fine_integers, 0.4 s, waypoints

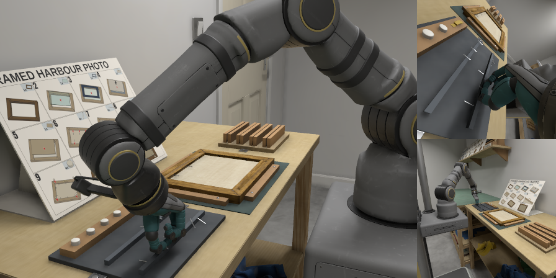R 377 236 15, 0 0 -100, -19 -98 0, 0, tips 15 34 91, 17 44 92, 5 37 58. Base. Camera 88 725 352, 39 -88 -27, -91 -40 0
37655,23617,1464,-31261,2984,38,0,1496,3371,9061,1662,4367,9161,531,3672,5758,0,0,0

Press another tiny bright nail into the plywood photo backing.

37638,23501,2855,-31261,2985,41,0,1557,3797,8822,1719,4012,8907,532,3775,5402,3,-1,0
